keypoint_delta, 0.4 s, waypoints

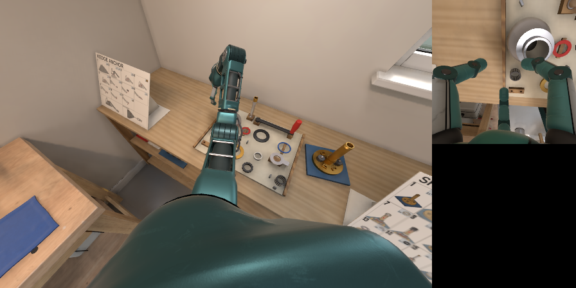R 15 458 590, -5 99 9, 47 10 -88, 64, tips 0 -40 152, 35 20 153, -35 20 152. Base. Camera 640, 0 83 56, 100 0 0

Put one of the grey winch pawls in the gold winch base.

R499500499498500504502501496t500500500i500501500m500500500 B537498446
